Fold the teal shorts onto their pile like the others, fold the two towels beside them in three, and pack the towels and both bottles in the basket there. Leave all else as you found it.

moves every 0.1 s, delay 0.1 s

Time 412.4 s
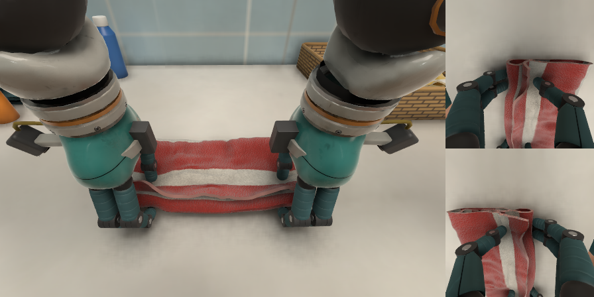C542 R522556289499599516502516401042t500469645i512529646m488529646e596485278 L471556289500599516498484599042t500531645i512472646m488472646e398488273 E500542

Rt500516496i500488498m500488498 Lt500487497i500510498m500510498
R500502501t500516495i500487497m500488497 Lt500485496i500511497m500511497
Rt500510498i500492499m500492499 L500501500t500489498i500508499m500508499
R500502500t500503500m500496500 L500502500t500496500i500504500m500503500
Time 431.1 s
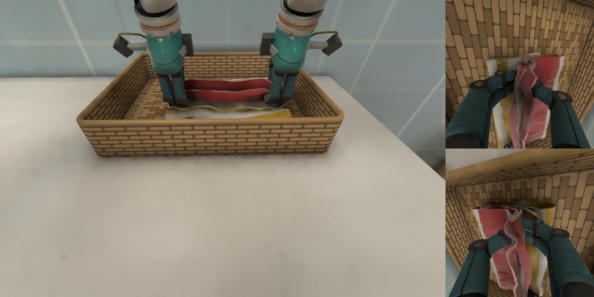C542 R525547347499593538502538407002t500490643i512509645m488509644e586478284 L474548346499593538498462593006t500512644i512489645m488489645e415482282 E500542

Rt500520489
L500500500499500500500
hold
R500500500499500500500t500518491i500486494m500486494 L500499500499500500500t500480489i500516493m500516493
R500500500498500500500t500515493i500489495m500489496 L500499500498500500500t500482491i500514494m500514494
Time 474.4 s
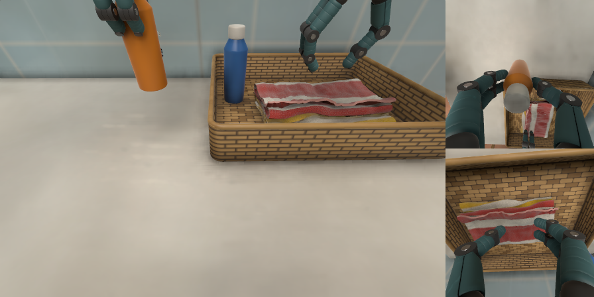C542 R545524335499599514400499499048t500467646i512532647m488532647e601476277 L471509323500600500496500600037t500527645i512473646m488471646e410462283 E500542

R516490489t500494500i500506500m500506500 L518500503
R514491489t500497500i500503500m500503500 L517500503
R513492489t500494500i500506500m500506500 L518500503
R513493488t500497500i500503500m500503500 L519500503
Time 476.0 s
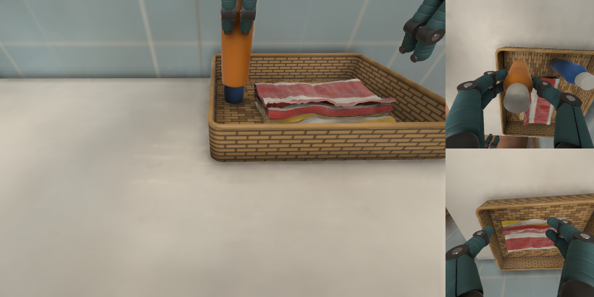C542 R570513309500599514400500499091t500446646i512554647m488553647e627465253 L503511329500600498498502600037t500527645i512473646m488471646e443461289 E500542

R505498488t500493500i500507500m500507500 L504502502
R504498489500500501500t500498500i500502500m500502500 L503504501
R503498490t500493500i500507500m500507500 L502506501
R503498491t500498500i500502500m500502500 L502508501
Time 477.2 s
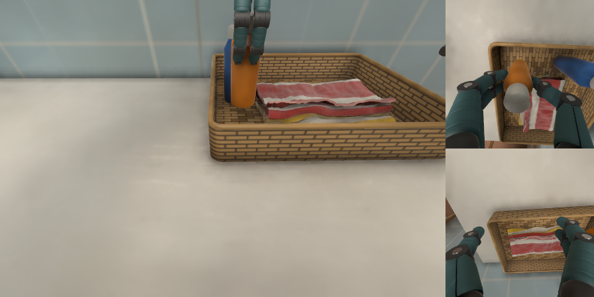C542 R573511298499599514400499499123t500430645i512569646m488570647e632460244 L506520330500600498498502600037t500527645i512473646m488471646e445466288 E500542

hold
hold
L500503500
L500508500
L500514500
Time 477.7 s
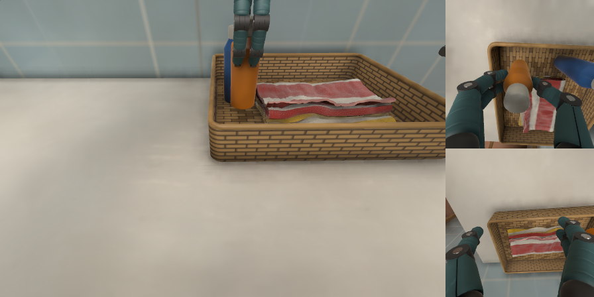C542 R574511298499599514400499499125t500428645i512571646m488571647e632460244 L506521330500600498498502600037t500527645i512473646m488471646e446466288 E500542

L499518500
L499519500
L500518501
L500515501
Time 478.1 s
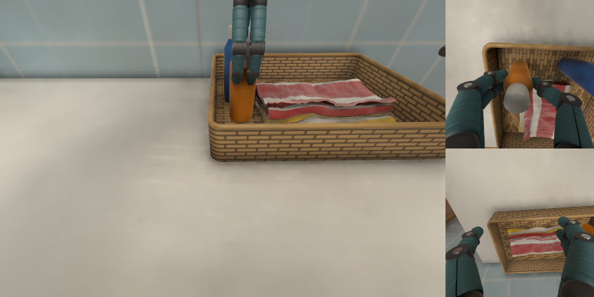C542 R574511298499599514400499499125t500428645i512571646m488571647e632460244 L506529330500600498498502600037t500527645i512473646m488471646e445470288 E500542

L499511500
L500505500
hold
hold
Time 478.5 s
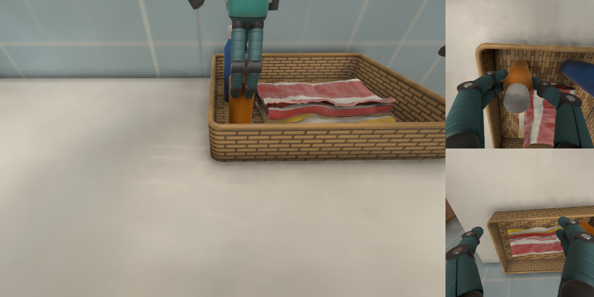C542 R574511298499599514400499499125t500428645i512571646m488571647e632460244 L506534330500600498498502600037t500527645i512473646m488471646e446473288 E500542

hold
L500500500
L500502500
L500503500
L500503500
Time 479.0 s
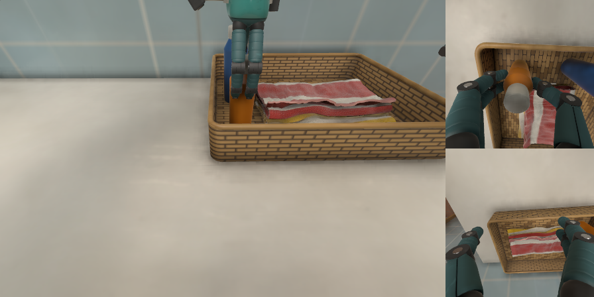C542 R574511298499599514400499499125t500428645i512571646m488571647e632460244 L506534330500600498498502600037t500527645i512473646m488471646e446473288 E500542

L500503500
L500503500
L500503500
L500503500
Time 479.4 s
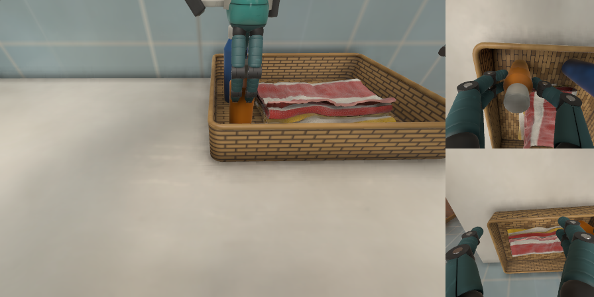C542 R574511298499599514400499499125t500428645i512571646m488571647e632460244 L506536330500600498498502600037t500527645i512473646m488471646e446474288 E500542

L500503500
L500503500
L499503500
L499503500
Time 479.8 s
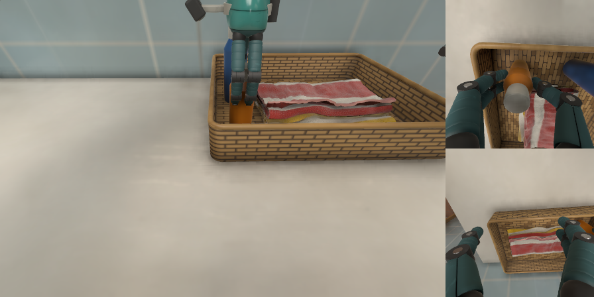C542 R574511298499599514400499499125t500428645i512571646m488571647e632460244 L506537330500600498498502600037t500527645i512473646m488471646e446474287 E500542

L500502500
L500503500
L500499500
hold
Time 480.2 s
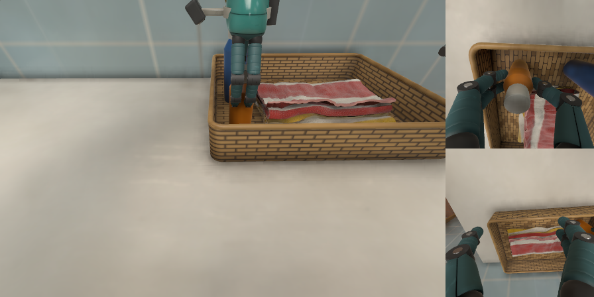C542 R574511298499599514400499499125t500428645i512571646m488571647e632460244 L506538330500600498498502600037t500527645i512473646m488472646e446475287 E500542

hold
Lm500510498
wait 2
L500500500
L500501500
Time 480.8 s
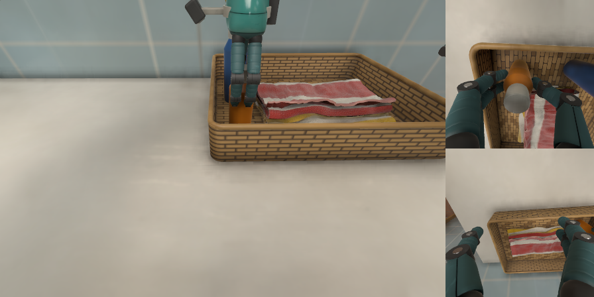C542 R574511298499599514400499499125t500428645i512571646m488571647e632460244 L506538330500600498498502600037t500527645i512473646m488471646e446475287 E500542

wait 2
Lt500491498m500509499
L500501499t500493498i500505499m500506499
Lt500498500i500502500m500502500
Lt500501500i500499500m500499500
Lt500502500i500498500m500498500
Lt500502500i500496500m500497500
Lt500502500m500497500
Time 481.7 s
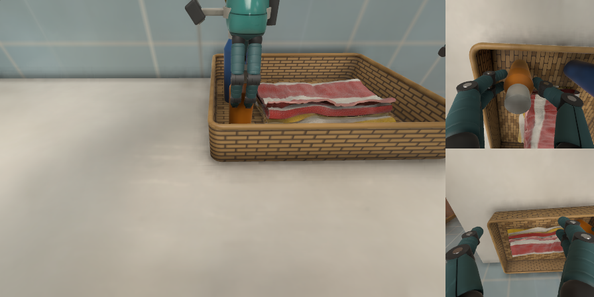C542 R574511298499599514400499499125t500428645i512571646m488571647e632460244 L506538330500600498498502600042t500529645i512472646m488470646e446475287 E500542

hold
Lt500502500m500500499
Lt500505500i500496500m500498500
Lm500497500
hold
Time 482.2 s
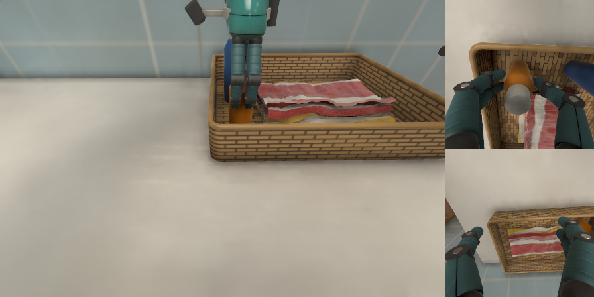C542 R574511298499599514400499499125t500428645i512571646m488571647e632460244 L506538330500600498498502600050t500534645i512467646m488467646e446475287 E500542

Lt500502500
Lt500504500i500496500m500496500
hold
hold
hold
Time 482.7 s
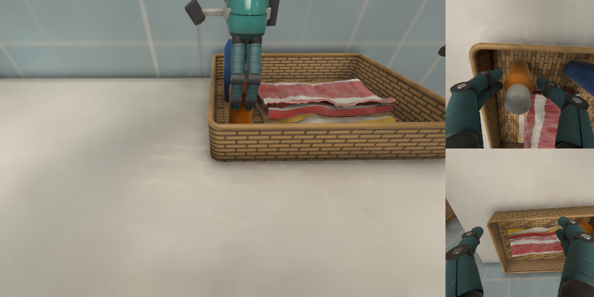C542 R574511298499599514400499499125t500428645i512571646m488571647e632460244 L506538330500600498498502600059t500539645i512463646m488462646e446475287 E500542

Lt500504500i500496500m500497500
hold
hold
Lt500501500
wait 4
L500494500
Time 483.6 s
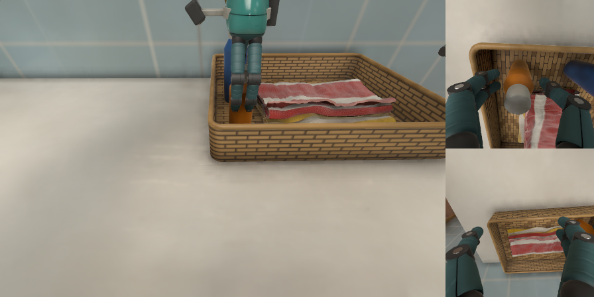C542 R574511298499599514400499499125t500428645i512571646m488571647e632460244 L506538330500600498498502600065t500542645i512459646m488460646e446475287 E500542

L500487500
L500479500
L500475500
L500471500
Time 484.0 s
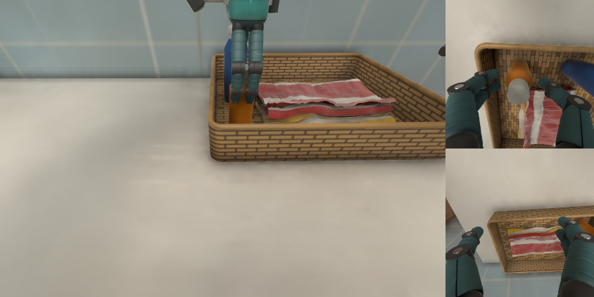C542 R574511298499599514400499499125t500428645i512571646m488571647e632460244 L506533330500600498498502600065t500542645i512459646m488460646e445472288 E500542

L499471498
L498470497501501501500
L497472495t500502500i500498500m500497500
L496479494
